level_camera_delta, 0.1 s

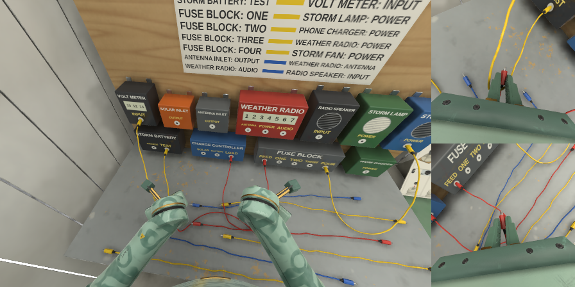R 177 521 220, 43 82 38, 66 0 -75, 11. L -174 571 247, -32 81 48, 83 0 56, 11. Base. Head 0 47. Camera 1476, 0 74 68, 100 0 0

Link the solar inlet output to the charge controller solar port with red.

R500500500500500500489 L499500500500500500489 B502523555
